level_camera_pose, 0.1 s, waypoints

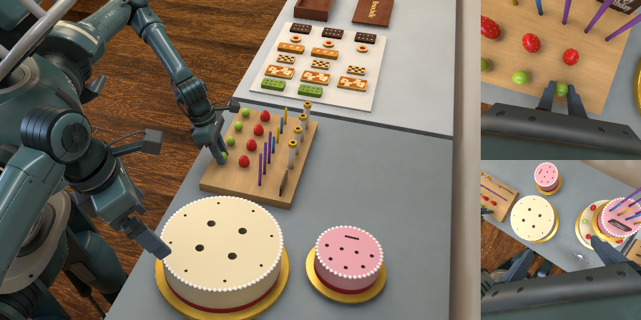R -133 572 523, 38 91 18, 43 0 -90, 110. L -47 930 1081, 34 94 -8, -21 0 -98, 24. Base. Camera 1822, 0 66 75, 100 0 0
R467643381538591518543500410110 L488732520534594492479500402024 B500500500

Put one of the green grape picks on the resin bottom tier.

L488731520533594494480500402021
